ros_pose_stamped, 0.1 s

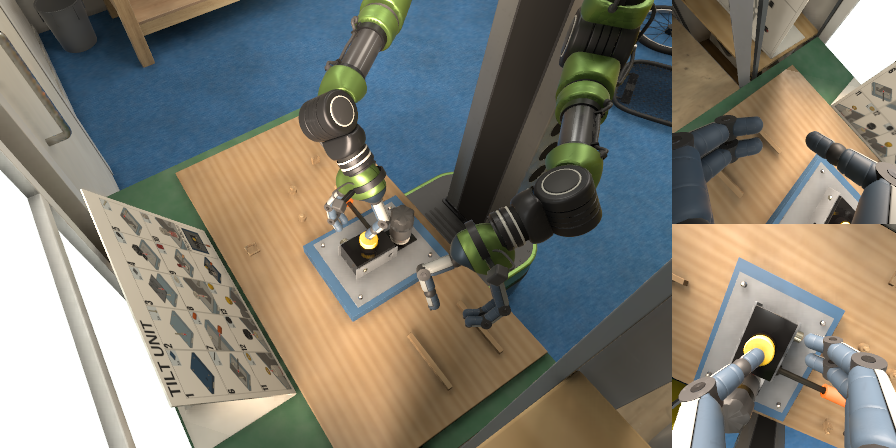R 517 155 121, 17 10 -98, 51 -86 0, 42, tips 0 -30 145, 12 30 147, -12 30 146. L 517 413 204, 60 26 -76, 63 -74 24, 40, tips 0 29 130, 12 -28 130, -12 -28 131. Base. Camera 792 575 886, -27 -49 -83, -85 53 -4
right_pose: {position: {x: 0.5169, y: 0.1546, z: 0.1214}, orientation: {x: -0.959, y: -0.265, z: -0.099, w: 0.027}}
right_gripper: {position: 0.0423}
right_thumb: {thumb_x: 0.0000, thumb_y: -0.0297, thumb_z: 0.1446}
right_index: {index_x: 0.0115, index_y: 0.0297, index_z: 0.1468}
right_middle: {middle_x: -0.0115, middle_y: 0.0298, middle_z: 0.1463}
left_pose: {position: {x: 0.5170, y: 0.4127, z: 0.2035}, orientation: {x: -0.865, y: -0.362, z: -0.347, w: 0.004}}
left_gripper: {position: 0.0399}
left_thumb: {thumb_x: 0.0000, thumb_y: 0.0294, thumb_z: 0.1298}
left_index: {index_x: 0.0115, index_y: -0.0277, index_z: 0.1303}
left_middle: {middle_x: -0.0115, middle_y: -0.0276, middle_z: 0.1305}
base: {forward: 0.0000, left: 0.0000, turn_left: 0.000}

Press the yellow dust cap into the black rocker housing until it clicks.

right_pose: {position: {x: 0.5169, y: 0.1529, z: 0.1228}, orientation: {x: -0.959, y: -0.264, z: -0.100, w: 0.017}}
right_gripper: {position: 0.0454}
right_thumb: {thumb_x: 0.0000, thumb_y: -0.0321, thumb_z: 0.1461}
right_index: {index_x: 0.0115, index_y: 0.0298, index_z: 0.1468}
right_middle: {middle_x: -0.0115, middle_y: 0.0290, middle_z: 0.1462}
left_pose: {position: {x: 0.5176, y: 0.4131, z: 0.2033}, orientation: {x: -0.866, y: -0.362, z: -0.346, w: 0.004}}
left_gripper: {position: 0.0397}
left_thumb: {thumb_x: 0.0000, thumb_y: 0.0294, thumb_z: 0.1297}
left_index: {index_x: 0.0115, index_y: -0.0278, index_z: 0.1302}
left_middle: {middle_x: -0.0115, middle_y: -0.0278, middle_z: 0.1304}
base: {forward: 0.0001, left: -0.0002, turn_left: 0.000}
